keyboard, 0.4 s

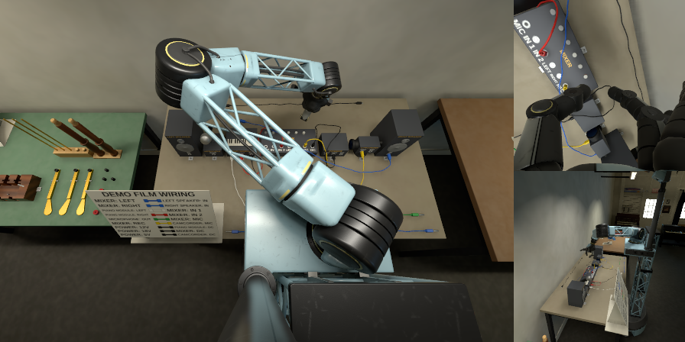R 227 856 630, 0 96 29, 42 -26 87, 27, tips 0 -26 176, 30 125 157, 0 24 178, -30 121 160. Base. Head 0 69. Camera 1114, 0 93 36, 100 0 0

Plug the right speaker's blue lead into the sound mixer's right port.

> a81 f27 w36 k3 q9 j10
